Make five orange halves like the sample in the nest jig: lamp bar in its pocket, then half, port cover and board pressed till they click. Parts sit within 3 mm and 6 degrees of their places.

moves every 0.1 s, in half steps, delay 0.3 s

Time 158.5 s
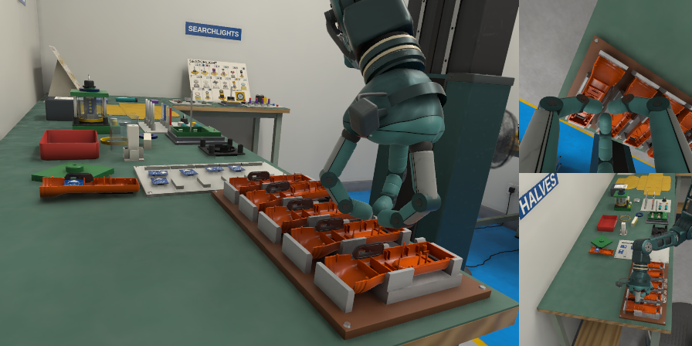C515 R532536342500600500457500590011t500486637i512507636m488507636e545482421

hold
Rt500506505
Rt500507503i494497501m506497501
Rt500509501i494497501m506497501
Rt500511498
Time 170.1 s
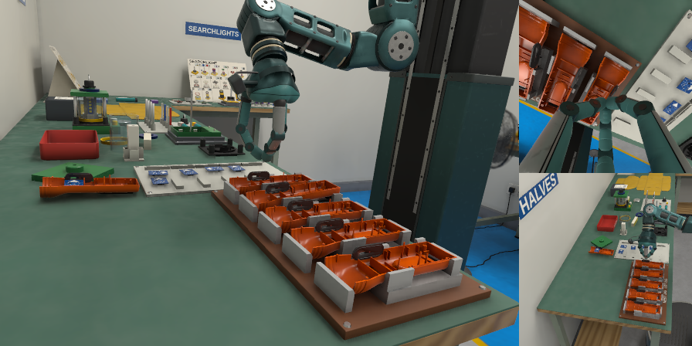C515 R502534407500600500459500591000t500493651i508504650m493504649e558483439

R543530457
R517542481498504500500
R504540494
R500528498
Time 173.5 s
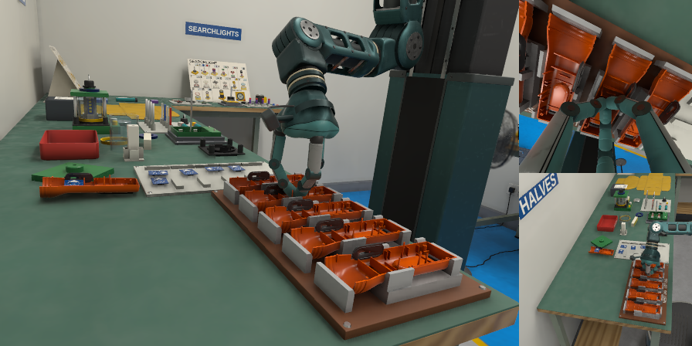C515 R516545391499600500467500595000t500494651i507504651m492505650e564482447

R438472566500486500500
R430492574500486500500
R436502566502488500500
R457512545502490500500
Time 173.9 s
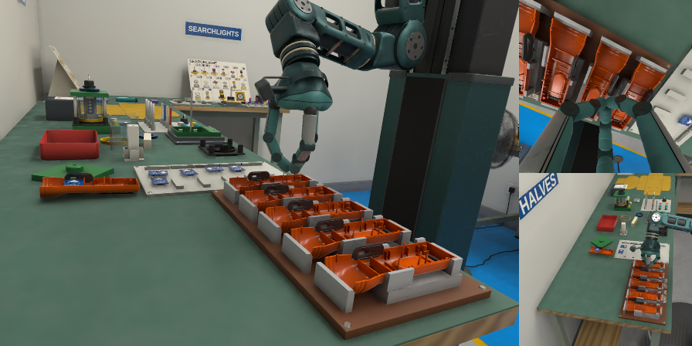C515 R512535398500600500464500593000t500493651i508505651m492504650e564482445

R479516525
R494512508502498500500
hold
hold
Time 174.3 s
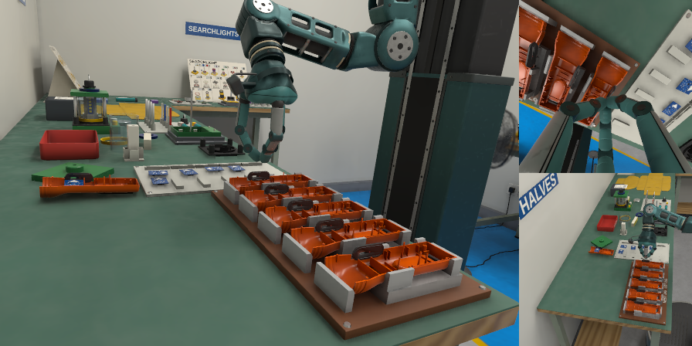C515 R500536410500600499457501590000t500493651i508505651m492504650e558483438

hold
R498514500
R498526500
R500528500
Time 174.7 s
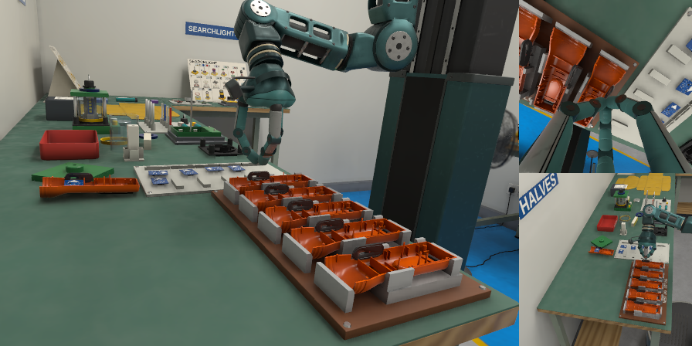C515 R500537410500600500457500590000t500493651i508505651m492504650e557484438

R502522500
R502520500
R504524500
R504528500
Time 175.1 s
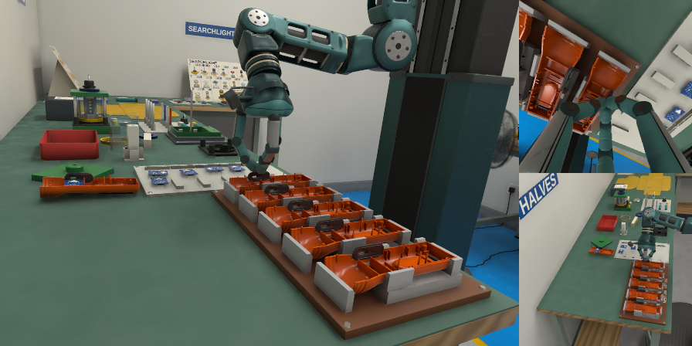C515 R500541410500600500457500590000t500493651i508504651m492504650e557484438

R504532500m501499500
hold
hold
R506520500
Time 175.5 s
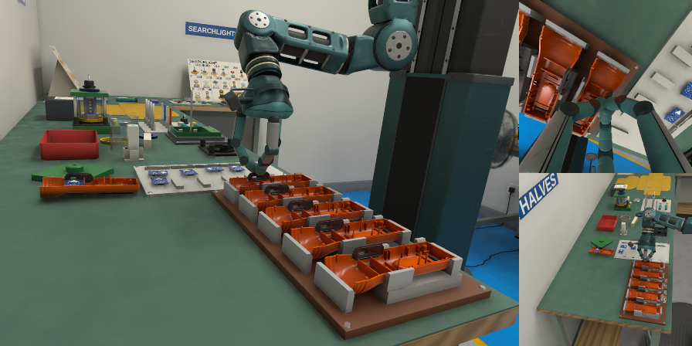C515 R499541410498600500457500590000t500493651i507504649m493504649e557483438

R506508500i500500501
R506484498i500500501
R510462490
R521458461
R534472433
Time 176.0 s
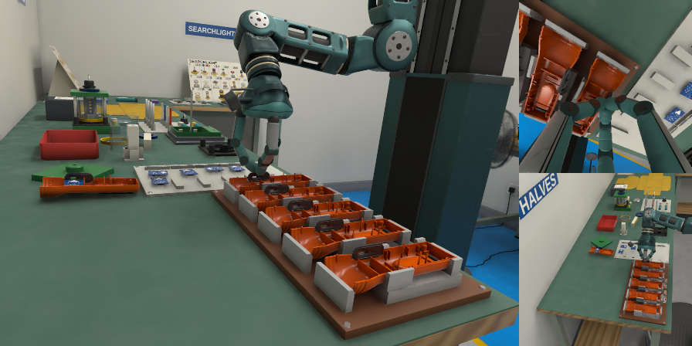C515 R499541410499600500457500590000t500493651i507504649m493504649e557484438

R536490427
R528504439
R517512463
R507514482
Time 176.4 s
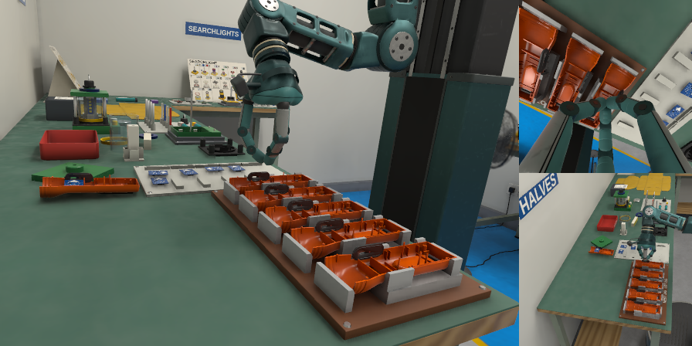C515 R504534402500600501457499590000t500493651i508505650m492505650e558484440

R504510494
hold
hold
hold
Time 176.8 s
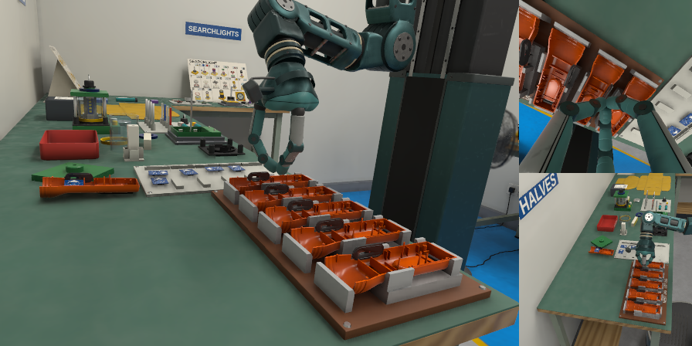C515 R508536394500600501457499590000t500493651i508505650m492505650e558483441

R500514500
R500526500
R500528500
R500522500
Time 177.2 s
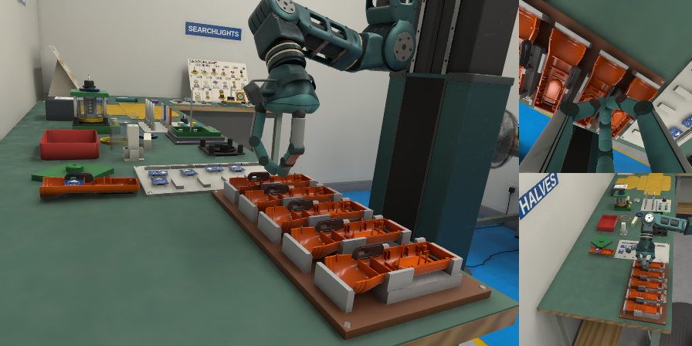C515 R508537393500600500457500590000t500493651i508505650m492505650e558483441

R500520500
R502524500
R502528500
R502530500
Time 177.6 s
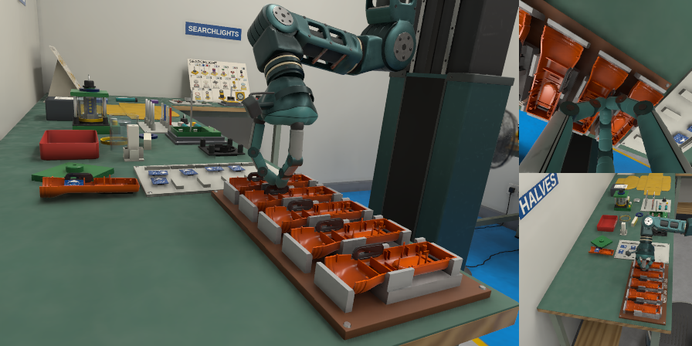C515 R508541393500600500457500590000t500493651i508504649m492504649e558483441

R502530500
R502528500
R502518500
R504508500
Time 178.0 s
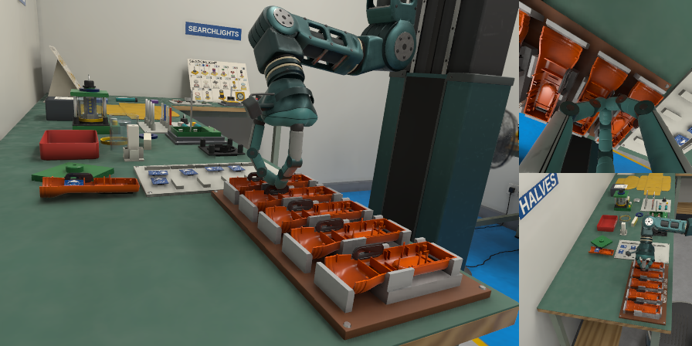C515 R508542393499600499457500590000t500493651i507504648m493504648e558483441

R502494500
R502480500
R502474500
R502478502
R500488502
